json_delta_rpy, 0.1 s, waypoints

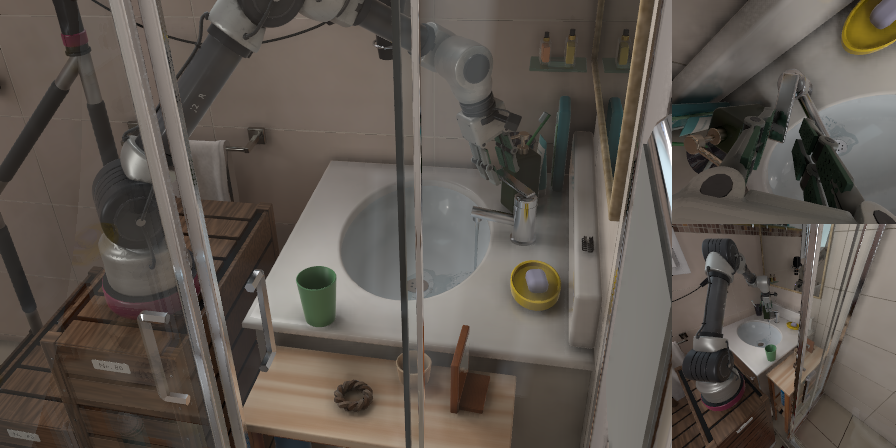R 857 289 148, 27 18 -95, -69 -64 -32, 35. Camera 925 -1038 878, -25 80 -54, 96 25 -7

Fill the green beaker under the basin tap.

{"arm": {"position": {"x": -64.5, "y": -67.7, "z": 3.5}, "rotation": {"roll": -8.1, "pitch": 1.4, "yaw": -12.9}, "grip": 0.70}}
